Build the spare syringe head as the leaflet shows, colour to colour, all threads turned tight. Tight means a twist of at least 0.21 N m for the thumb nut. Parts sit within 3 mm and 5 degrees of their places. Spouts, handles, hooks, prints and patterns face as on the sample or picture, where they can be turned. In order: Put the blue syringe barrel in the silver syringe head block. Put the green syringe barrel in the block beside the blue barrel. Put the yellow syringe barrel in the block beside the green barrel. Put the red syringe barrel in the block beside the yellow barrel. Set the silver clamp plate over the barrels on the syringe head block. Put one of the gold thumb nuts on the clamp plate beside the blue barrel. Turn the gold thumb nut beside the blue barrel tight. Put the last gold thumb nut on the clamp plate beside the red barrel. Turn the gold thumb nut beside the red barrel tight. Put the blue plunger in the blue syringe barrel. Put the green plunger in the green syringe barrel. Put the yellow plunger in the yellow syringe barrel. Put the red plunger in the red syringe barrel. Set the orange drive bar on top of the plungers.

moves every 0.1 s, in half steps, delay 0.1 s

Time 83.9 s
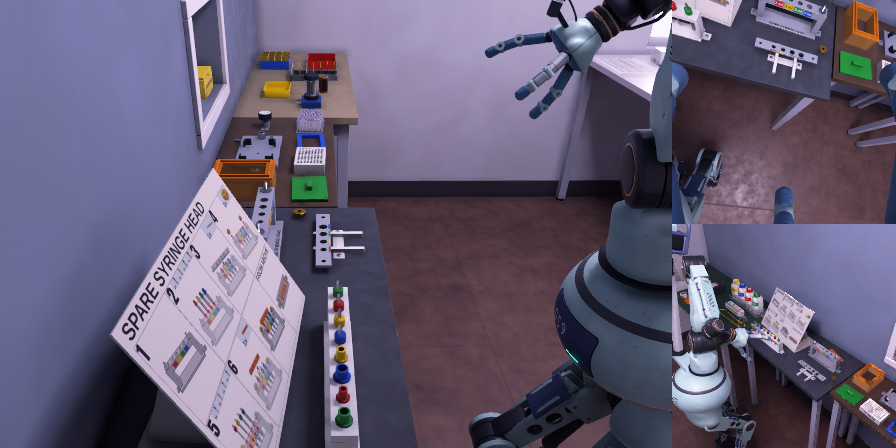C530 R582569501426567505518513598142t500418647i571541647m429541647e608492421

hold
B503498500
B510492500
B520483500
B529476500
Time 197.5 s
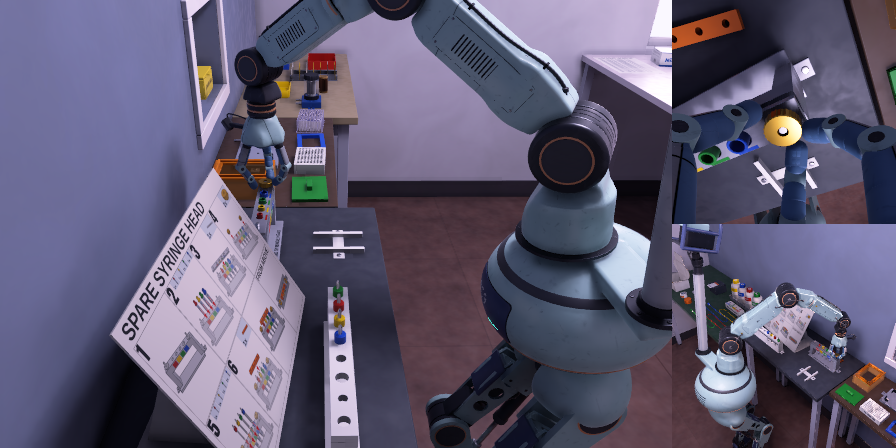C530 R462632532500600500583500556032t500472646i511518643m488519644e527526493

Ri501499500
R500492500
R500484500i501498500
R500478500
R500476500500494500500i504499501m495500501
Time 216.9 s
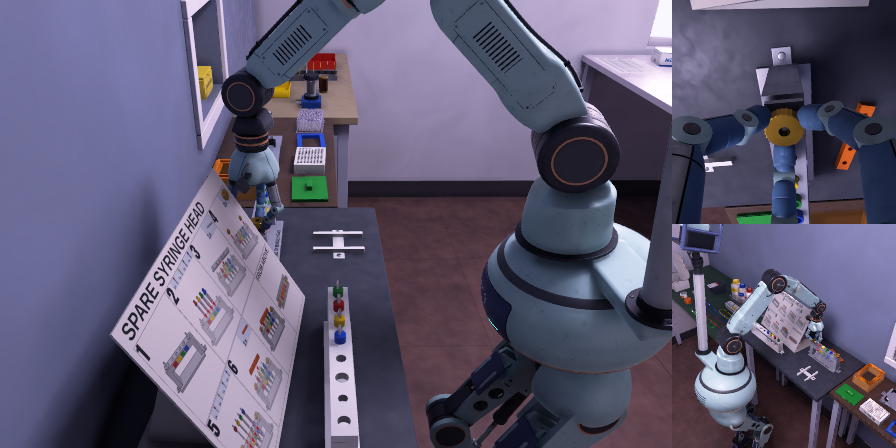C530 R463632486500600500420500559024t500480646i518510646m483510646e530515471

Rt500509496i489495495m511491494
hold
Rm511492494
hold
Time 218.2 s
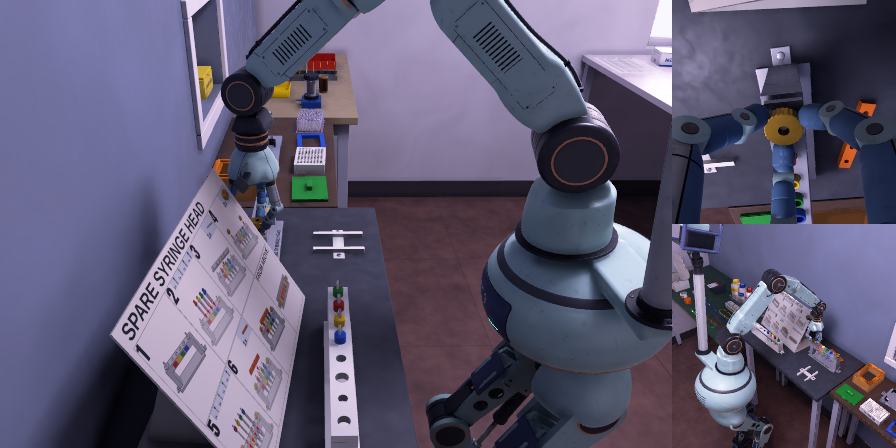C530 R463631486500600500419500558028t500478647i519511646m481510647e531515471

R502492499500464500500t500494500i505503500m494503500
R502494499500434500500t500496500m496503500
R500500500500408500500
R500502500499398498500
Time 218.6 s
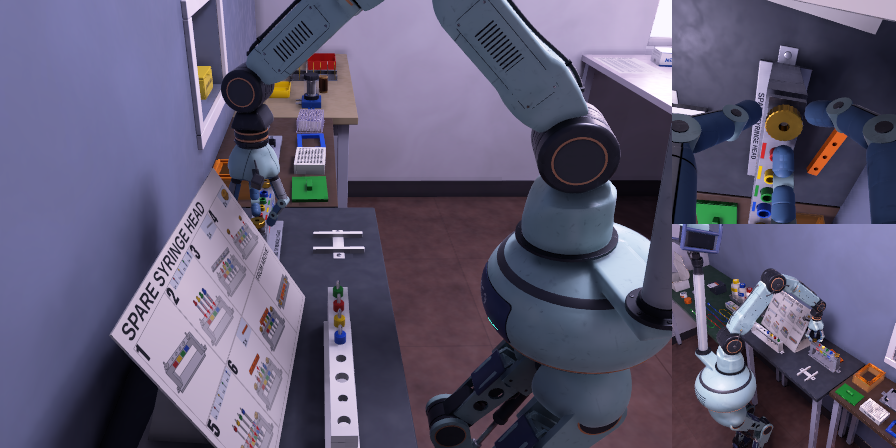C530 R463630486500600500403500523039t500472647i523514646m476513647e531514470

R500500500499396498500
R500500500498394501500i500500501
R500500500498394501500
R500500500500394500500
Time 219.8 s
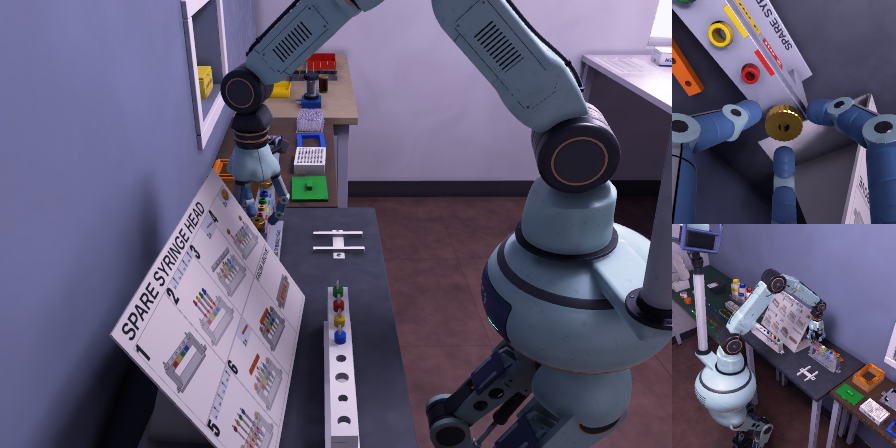C530 R463630486500600500555500417040t500472646i524514647m476514647e531515471

R500500500498402501500
R500500500500440500500
R500500500500480500500
hold
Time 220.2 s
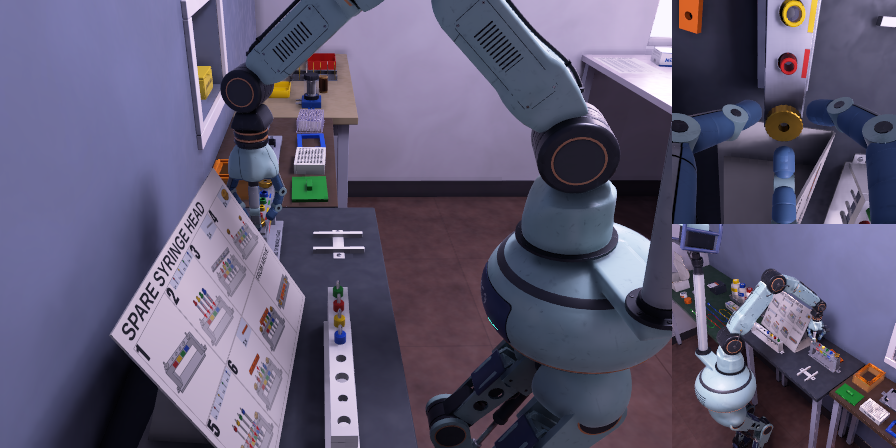C530 R463630486500600500591500459040t500472646i524514647m476514647e531515471

hold
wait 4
R500502500
hold
hold
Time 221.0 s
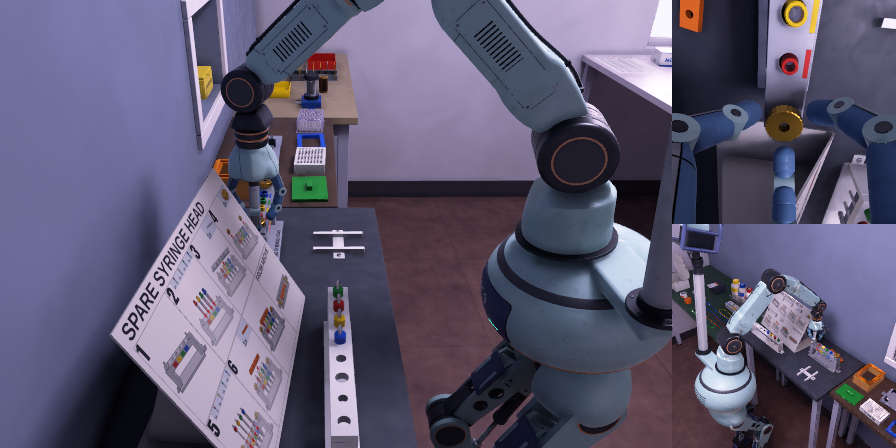C530 R463630486500600500591500460040t500472646i524514647m476514647e531515471

hold
R500504500t500505500i495497500m504498500
R500508500
R500506500500502500500t500505500i495497500m504497500
R499502498500504500500t500505500i495497499m504497500
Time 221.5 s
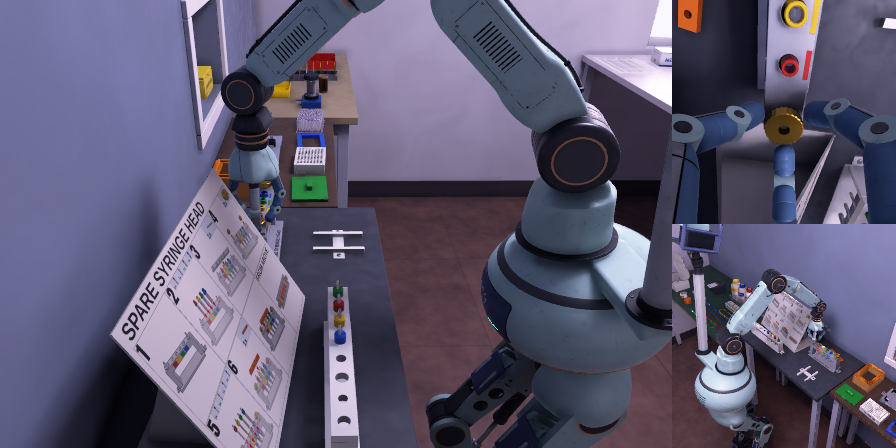C530 R463631486500600500591500459033t500476646i521512647m478513647e530515471

R500500500500512500500t500504500m504497500
R500500500500524500500t500502499i495497498m504498499
R500500500500558500500t500506497i490494495m508496496
R500500500502590499500t500510495i485492492m512493493
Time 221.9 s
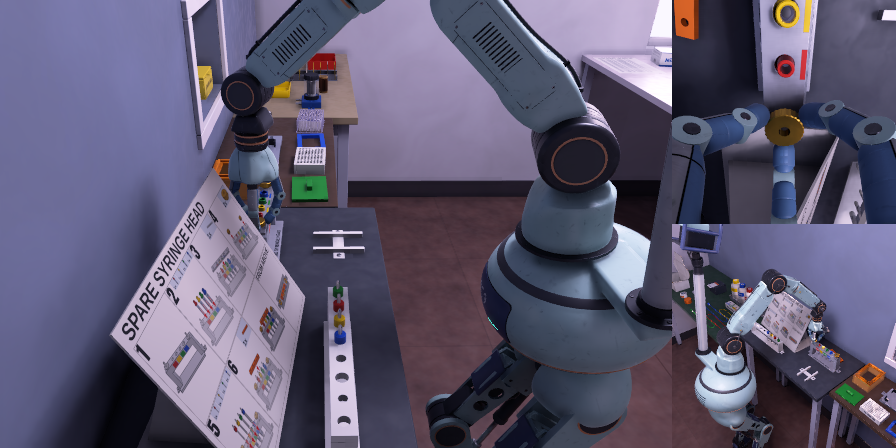C530 R463631486500600499587500451027t500479647i519510647m481511647e530515471

R500500500502604499500t500509496i485494493
R500500500500606500500t500510495i484494492m512491493
R500498500500608500500t500511495i482493491m513490492
R500498500500606500500t500513494i481492490m515489491
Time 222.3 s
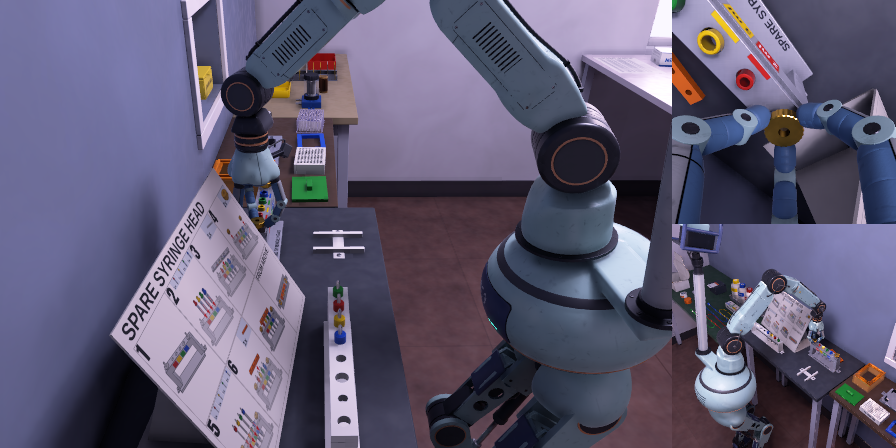C530 R463632486500600500530500405024t500480646i518509646m483511646e530515471

R499498498500610500500
R499498498500608500500
R500498500500606500500
R500498500500608500500
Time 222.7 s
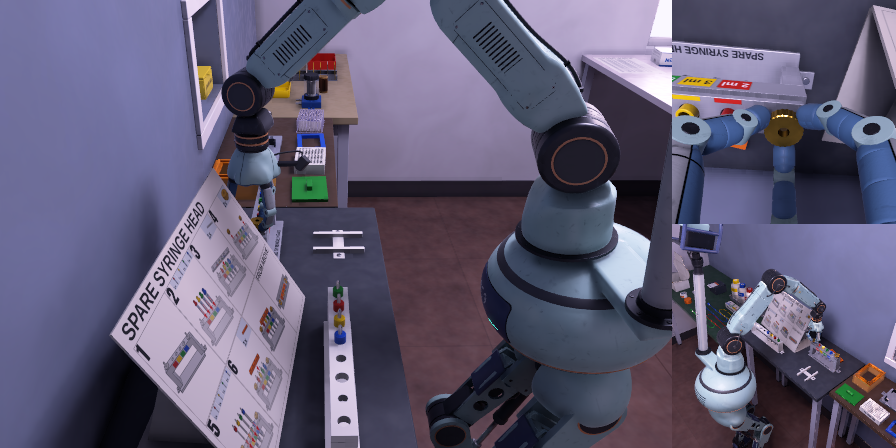C530 R463632486500600500451500413024t500480646i517509646m483510646e530515471

R500498500499610498500
R500498500499606498500
R500498500502606499500
R500498500502608499500
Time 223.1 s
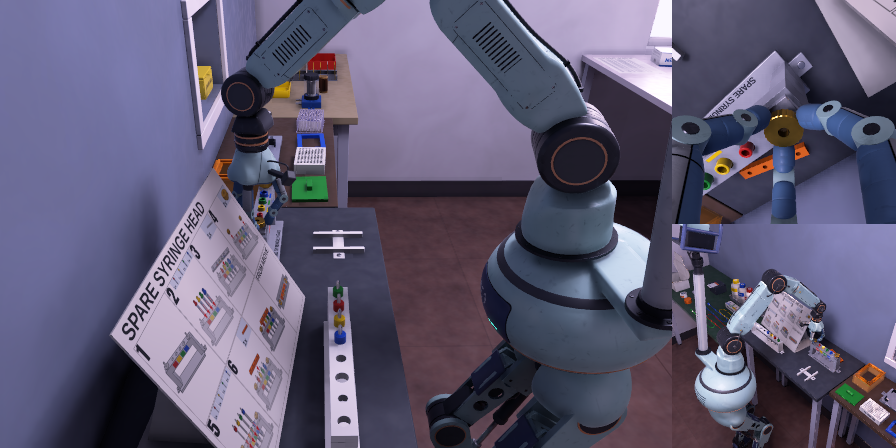C530 R463632486500600500403500476024t500480646i517509646m483510646e530515471

R500498500500608500500
R500498500500600500500
R500498500500562500500
R500498500500524500500
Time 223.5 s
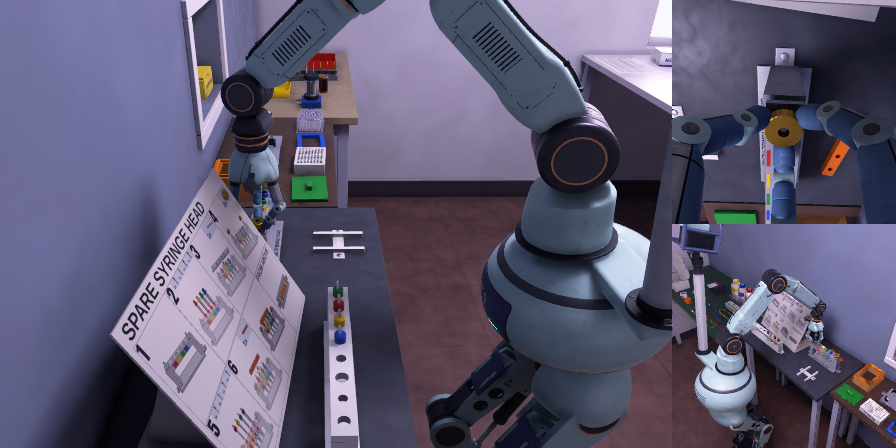C530 R463632486500600500415500552024t500480646i517509646m483510646e530515471

Rt500511495i484494493m513491493
Rt500508496i487496494m510492494
hold
hold
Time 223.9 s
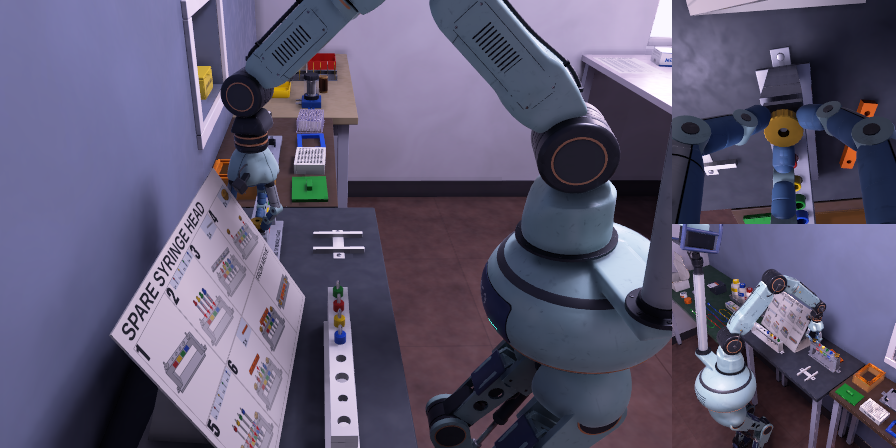C530 R463632486500600500421500561024t500480646i517509646m482510646e530515471

hold
R500496500
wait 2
Rt500507497i490497496m508495496
R500496500500498500500t500502499i497499499m503498499
R501496502500494500500t500499500i501501500m499500500
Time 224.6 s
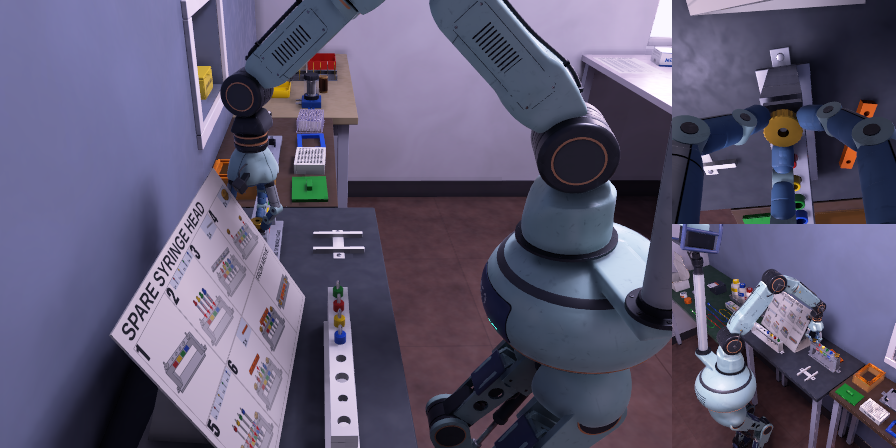C530 R463632486500600500420500560025t500480646i517510646m481510646e530515471

R501496502500490500500t500497500i503502500m497501500
R500494500500480500500t500496500i504502500m496502500
R500492500500464500500
R502494499500436500500i504502500m498502500
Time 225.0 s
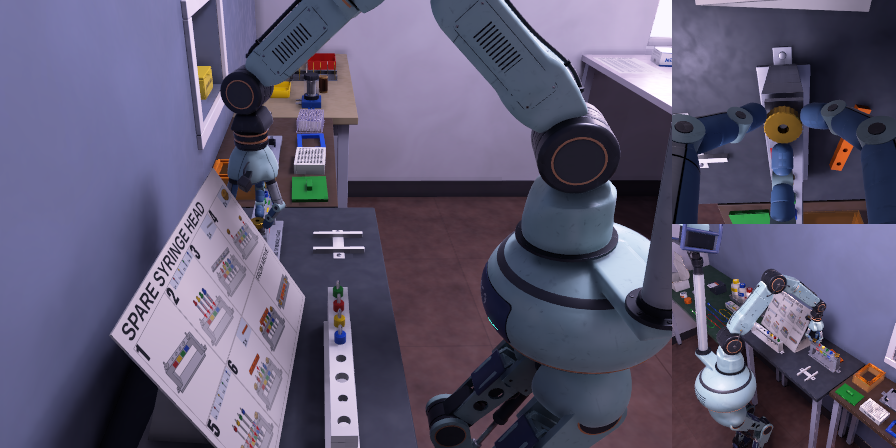C530 R463631486500600500413500550032t500476646i520512646m478511646e531515471

R502498499500408500500t500498500m499502500
R500502500500396500500m499502500
R500502500500394500500t500498500
R500500500500394500500
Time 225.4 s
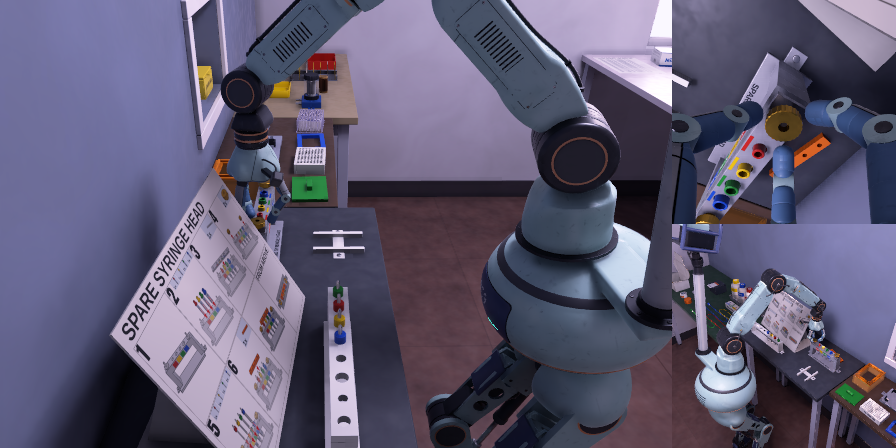C530 R463630486500600500401500484038t500473646i523513646m477513646e531515471

R500500500500394500500
R500500500500396500500
R500500500500398500500
R500500500500398500500
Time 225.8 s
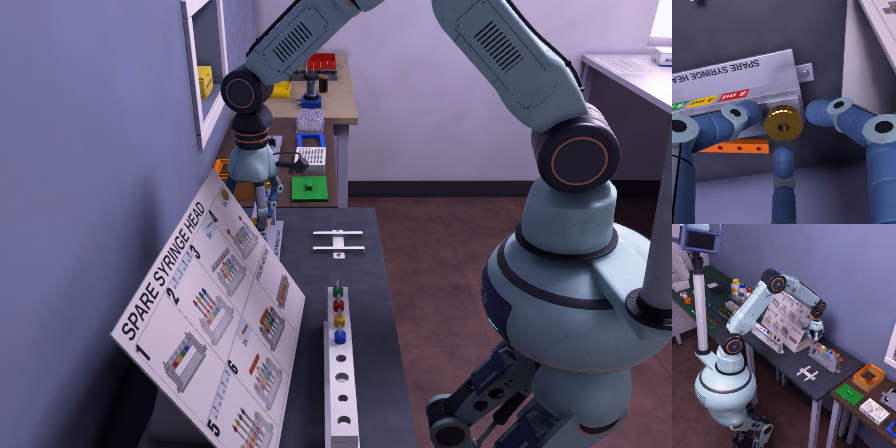C530 R463630486500600500443500418039t500472646i524514646m476514646e531515471

R500500500500396500500
R500500500498394501500
R500500500498396501500
R500500500500396500500
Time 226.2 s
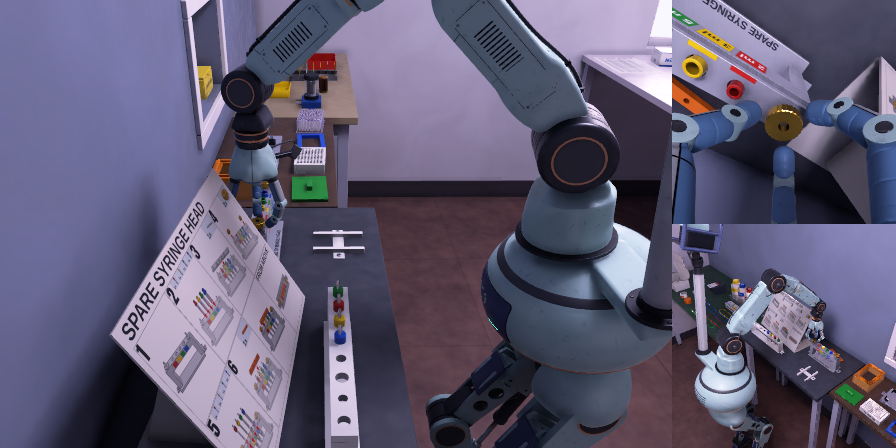C530 R463630486500600500519500402039t500472646i524514646m476514646e531515471

R500500500500396500500
R500500500500394500500
R500500500500402500500
R500500500500438500500
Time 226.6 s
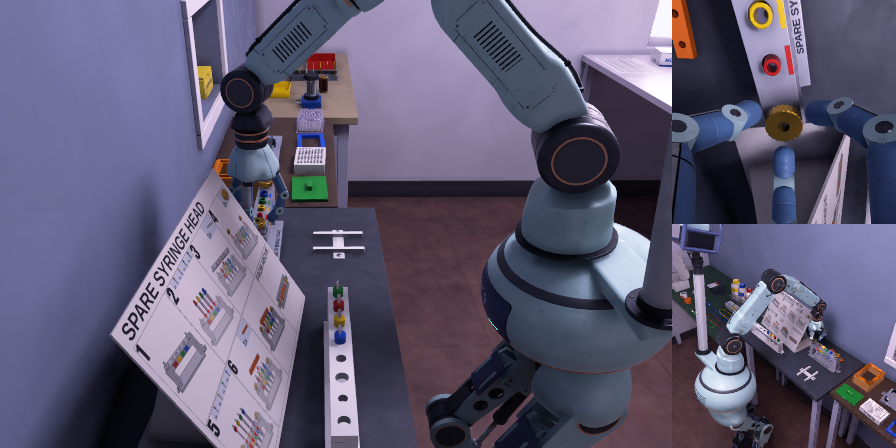C530 R463630486500600500583500444039t500472646i524514646m476514646e531515471

hold
hold
hold
hold
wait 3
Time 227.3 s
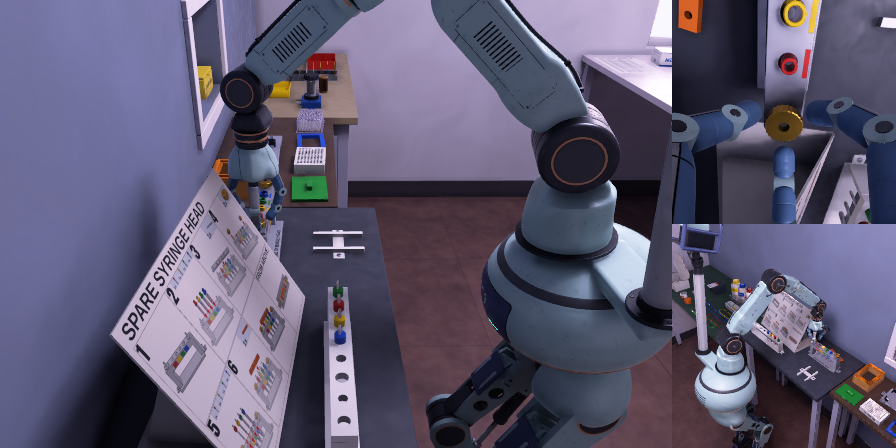C530 R463630486500600500591500459039t500472646i524514646m476514646e531515471

R500506500t500509500i496498500m504498500
R500510500
Rt500504500i496498500
R500502500500504500500t500498500i496498500m504498500
R500502500500512500500i496498500
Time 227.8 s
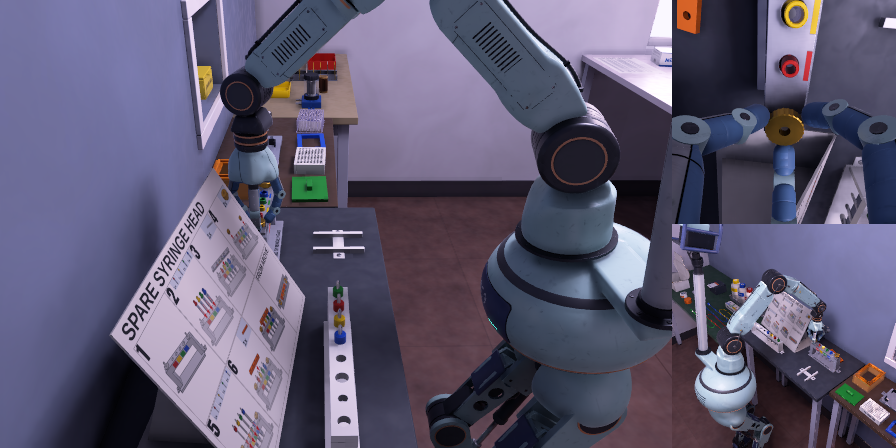C530 R463631486500600500591500459030t500479646i520512646m480512646e530515471

R500502500500524500500i499499500m504498500
R500500500500558500500t500505499i495497498m505497498
R500500500500590500500t500511496i488493493m511493494
R498500501500606500500t500515493i481490489m517489489
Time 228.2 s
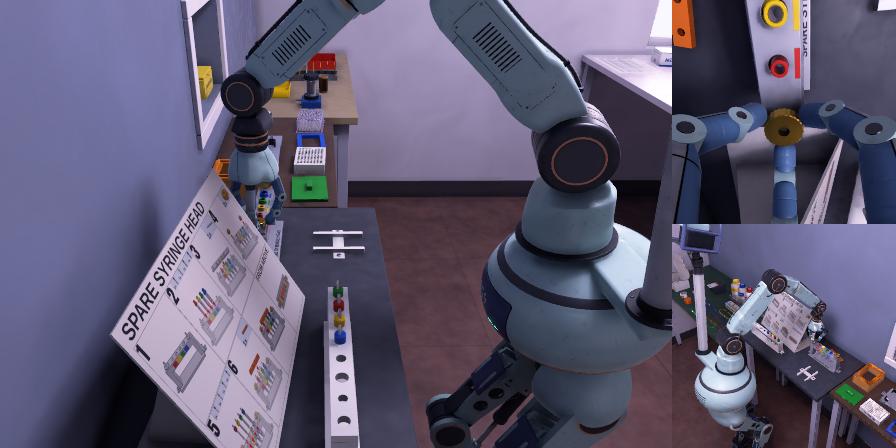C530 R463632486500600500579500439028t500478646i519510647m482511647e530515471

R500500500500608500500t500513494i482491490m516489490
R500498500502606499500
R500498500502608499500
R500498500500606500500
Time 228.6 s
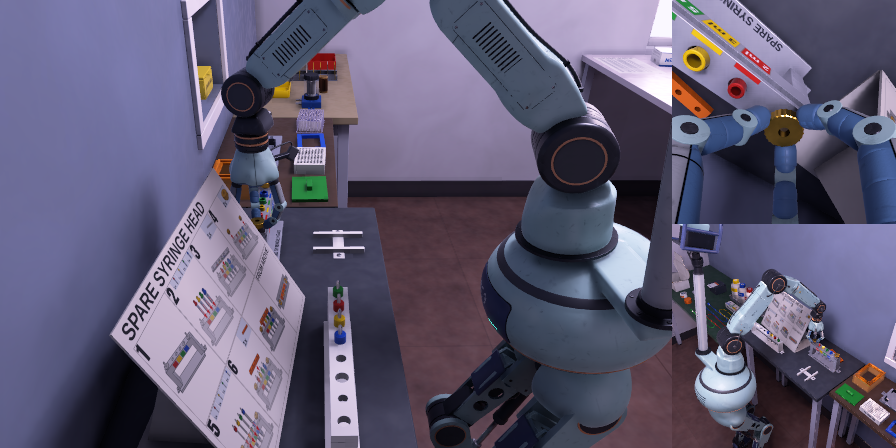C530 R463632486500600500510500401024t500480645i518509645m484511645e530515471

R500498500500608500500
R500498500500608500500
R500498500500608500500
R500498500500608500500
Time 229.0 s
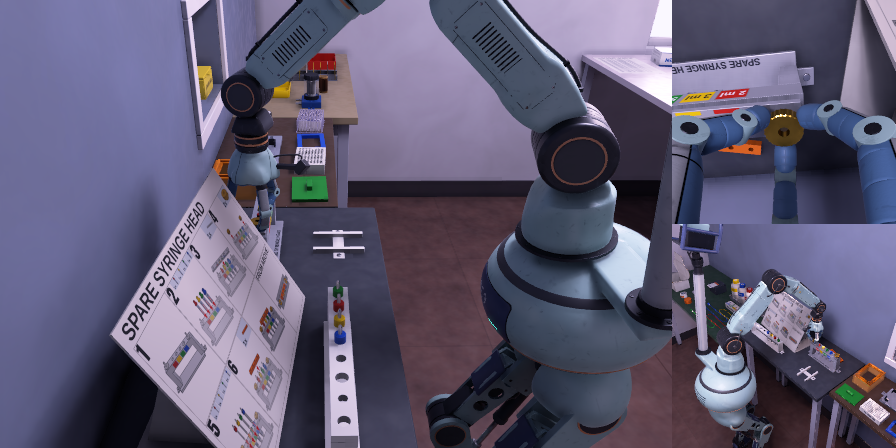C530 R463632486500600500435500424024t500480645i518509645m484511645e530515471

R500498500500606500500
R500498500500608500500
R500498500500608500500
R500498500500606500500i482493491
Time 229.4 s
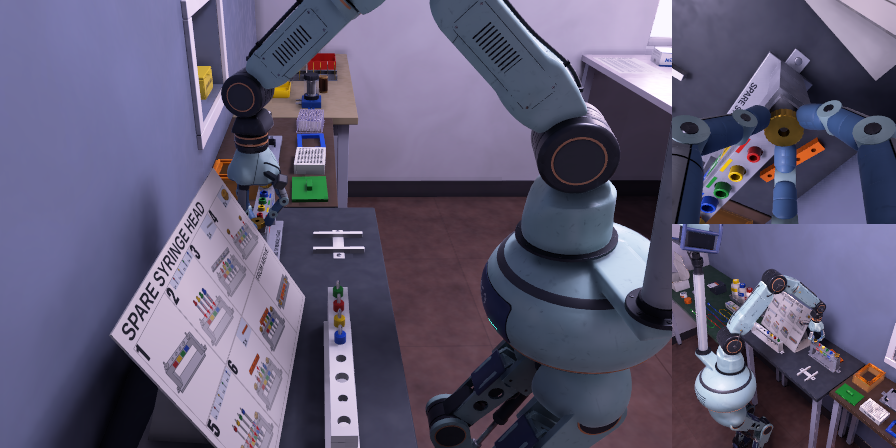C530 R463632486500600500400500496024t500480645i518509645m484511645e530515471

R500498500500600500500
R500498500500562500500
R500498500500522500500
hold
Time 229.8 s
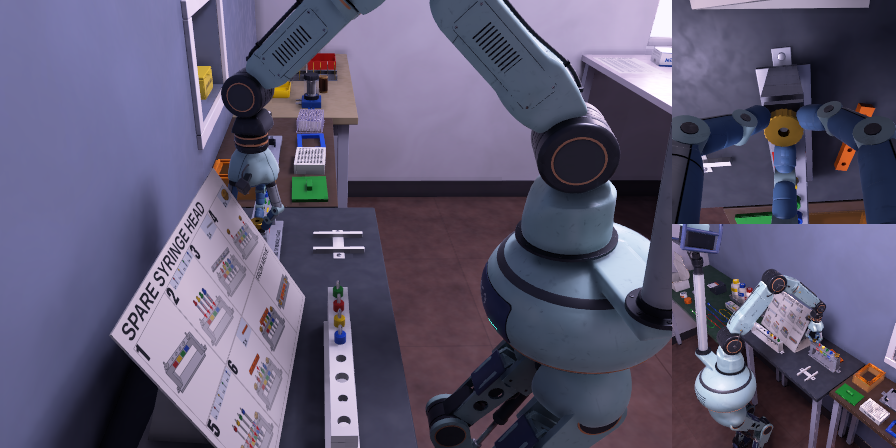C530 R463632486500600500419500558024t500480645i517510645m483511645e530515471

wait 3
R500496500
hold
hold
R500496500500498500500t500507497i491496496m508495496
Rt500501500i499500500m501500500
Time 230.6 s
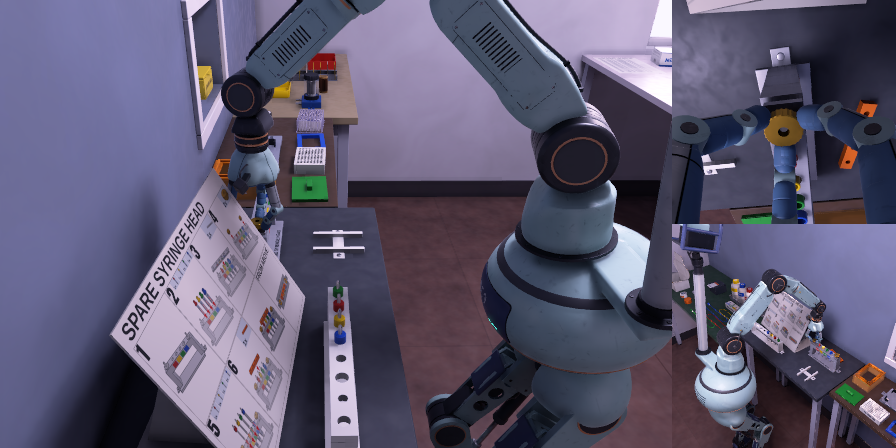C530 R463632486500600500420500560024t500480645i517510645m483510645e530515471

R500496500500496500500t500498500i502501500m498501500
R500496500500490500500t500496500i503502500m497502500
R500494500500478500500t500496499i503502499m497502499
R500492500500464500500
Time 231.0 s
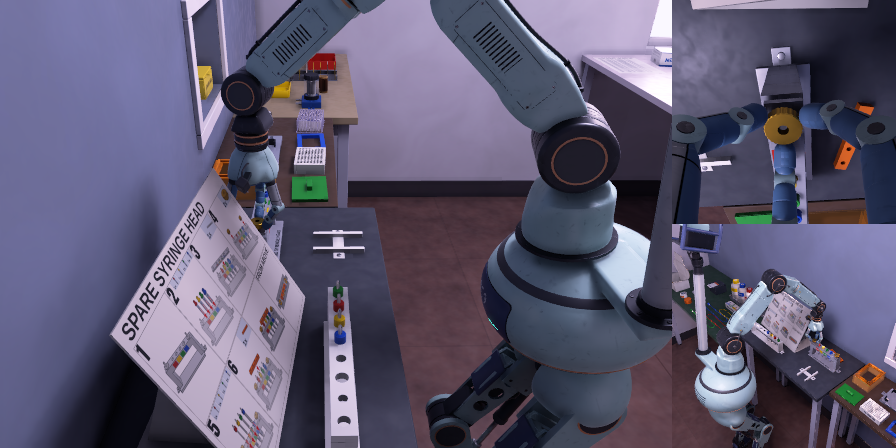C530 R463631486500600500416500554030t500477646i520511646m481512646e530515471

R500496500500436500500t500498500i503502500m497501500
R501500502500410500500t500498501i503502501m497501501
R501500502500398500500t500498501
R500500500500394500500
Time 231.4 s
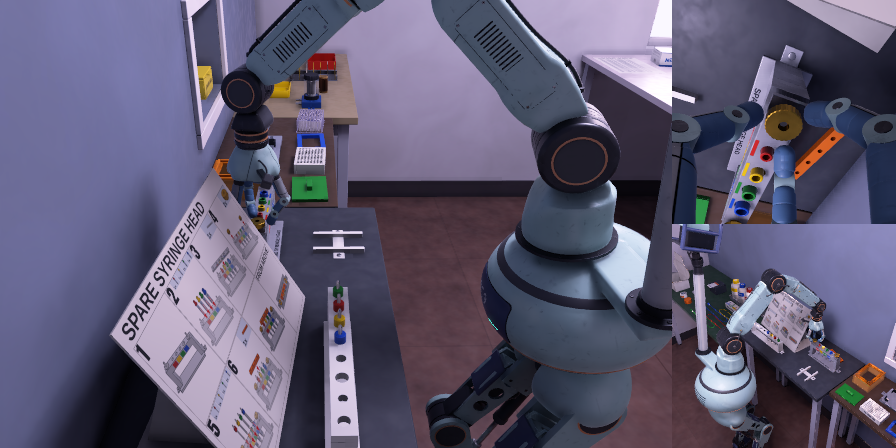C530 R463630486500600500400500503037t500474646i523513646m477514646e531515471

R502500499500398500500
R502500499500396500500
R500500500500394500500m499500500
R500500500500396500500
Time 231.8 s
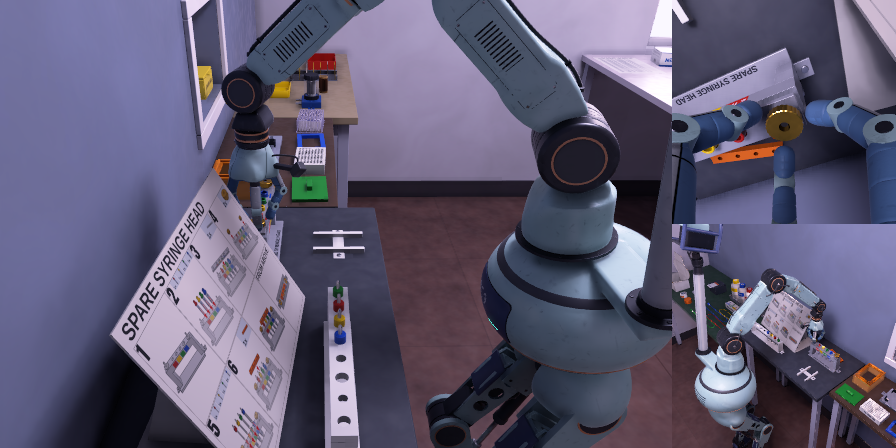C530 R463630486500600500428500431039t500473646i523513646m477514646e531514471

R500500500500396500500
R500500500500396500500
R500500500500394500500
R500500500500396500500
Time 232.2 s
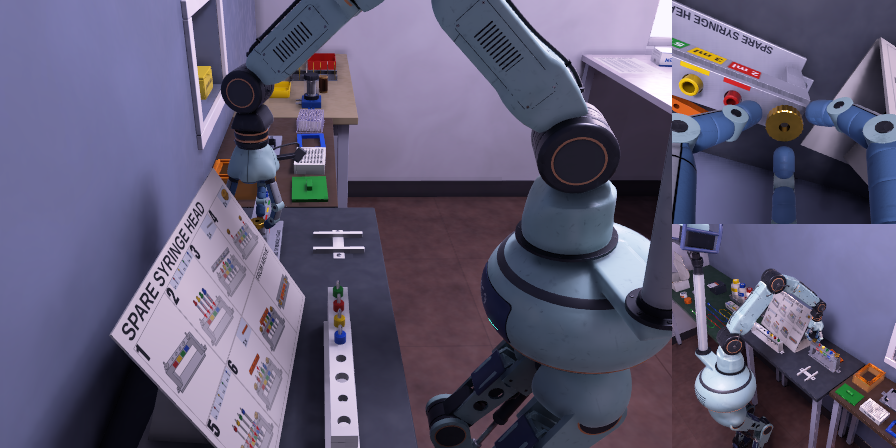C530 R463630486500600500498500400039t500473646i523514646m476514646e531515471

R500500500500394500500
R500500500500394500500
R500500500498396501500
R500500500498402501500
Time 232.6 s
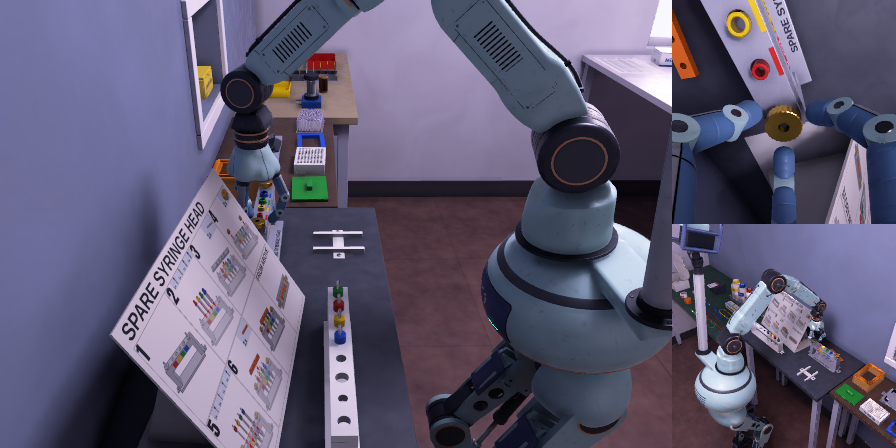C530 R463630486500600500571500430039t500473646i523514646m476514646e531515471

R500500500500442500500
R499500498500478500500
hold
hold
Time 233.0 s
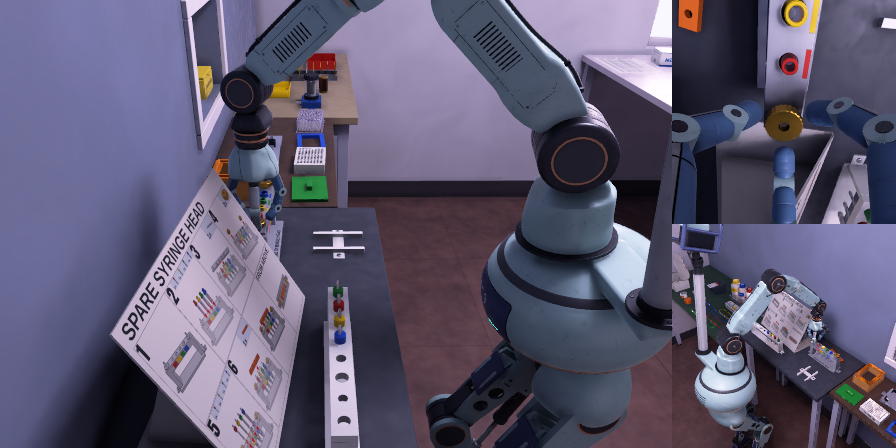C530 R463630486500600500592500460039t500473646i523514646m476514646e531515471

hold
hold
hold
R500502500
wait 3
R501504502t500504500i496498500m504498500
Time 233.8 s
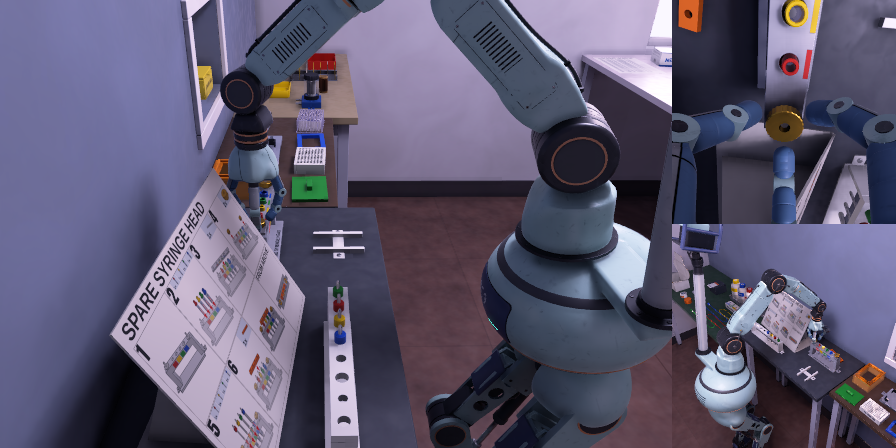C530 R463631486500600500591500459039t500473646i523514646m476514646e531515471

R501508502
R500506500500502500500
R499504498500504500500t500504500i496498500m504498500
R500502500500512500500i496498500
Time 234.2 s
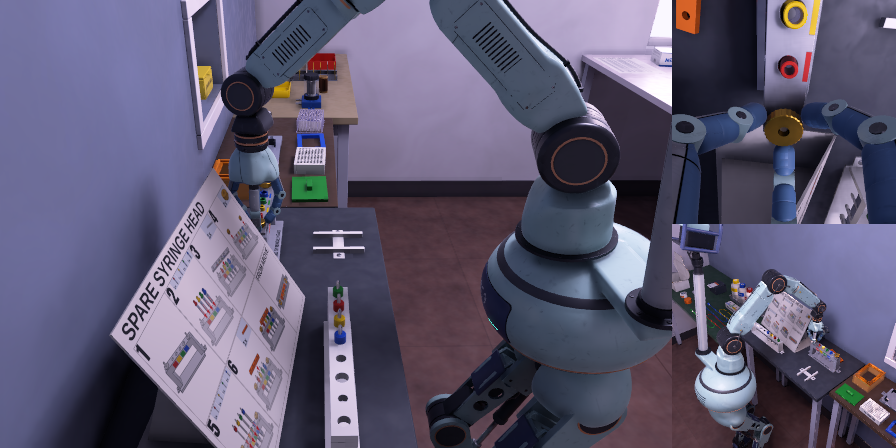C530 R463632486500600500591500458031t500477646i520512646m480512646e530515471

R500500500500524500500t500504500m504498500
R500500500500558500500t500502499i497498498m503498498
R500500500500590500500t500507497i490494495m510493495
R500500500502606499500t500512494i483491491m516489491
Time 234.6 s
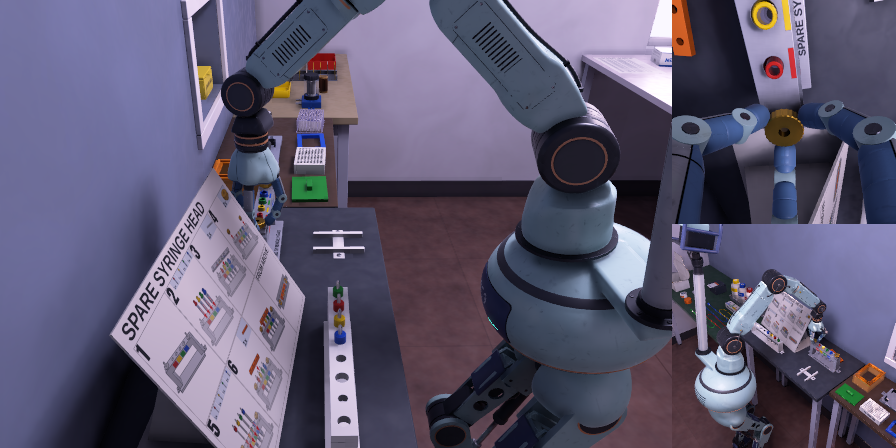C530 R463632486500600499573500432026t500479646i518510646m482511646e530515471

R500498500502608499500t500513493i482491490m517489490
R500498500500608500500t500513494m516489491
R500498500500608500500
R500498500500610500500
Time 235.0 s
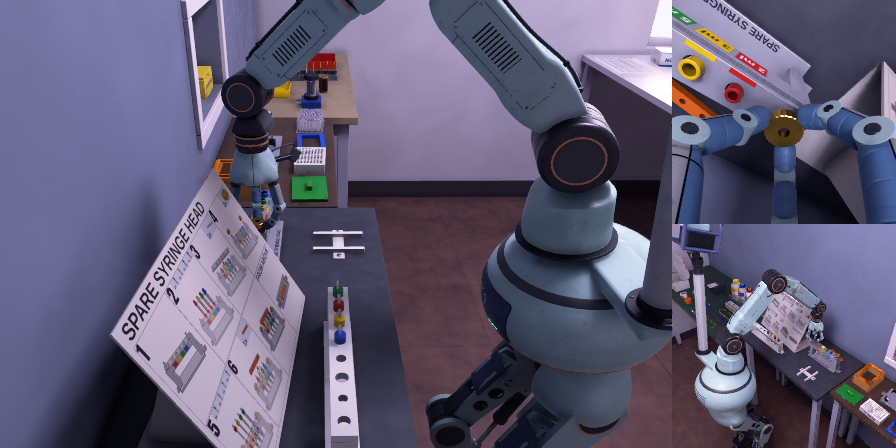C530 R463632486500600500501500400024t500480645i517509646m483511646e530515471

R500498500500608500500i482492491
R500498500500610500500
R500498500500610500500
R498498501499608498500
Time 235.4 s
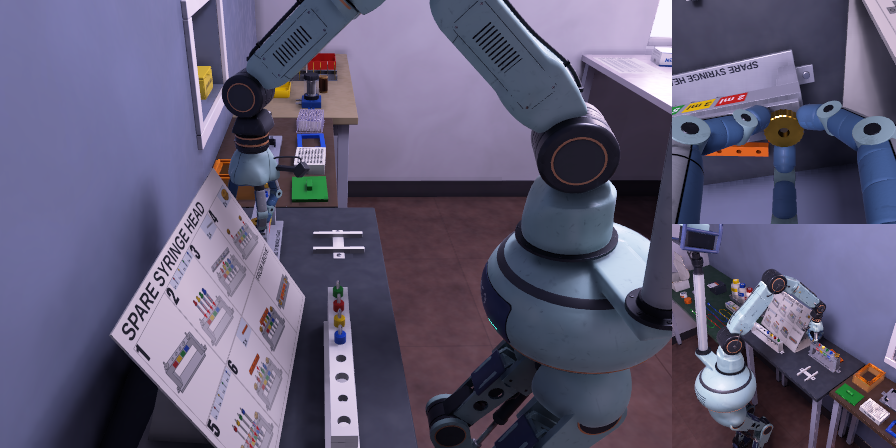C530 R463632486500600500427500431024t500480645i517509646m483510646e530515471

R498498501499608498500
R500498500502608499500
R500498500502606499500
R500498500500608500500
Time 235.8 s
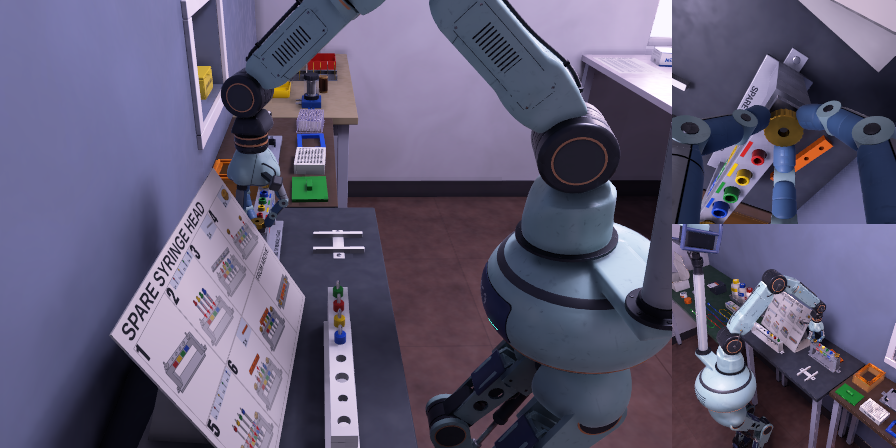C530 R463632486500600500400500505024t500480645i517509646m483510646e530515471

R500498500500602500500
R500498500500562500500
R500498500500522500500
hold
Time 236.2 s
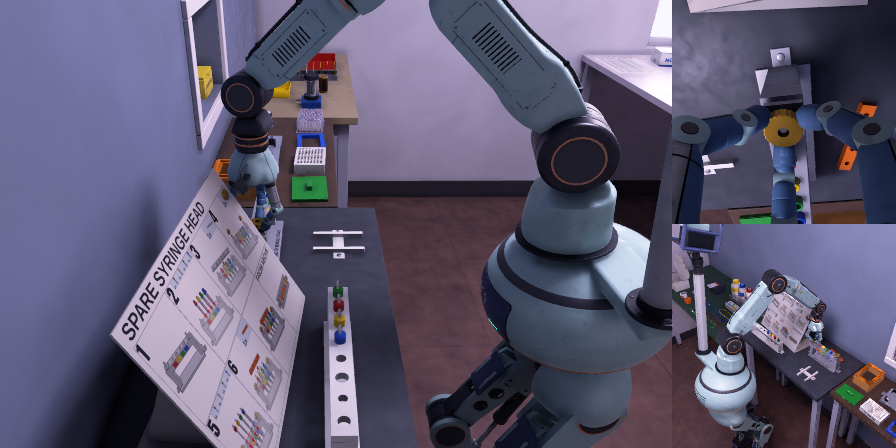C530 R463632486500600500420500560024t500480646i517509646m483510646e530516471

hold
Ri482493491m515489491
hold
R500496500
hold
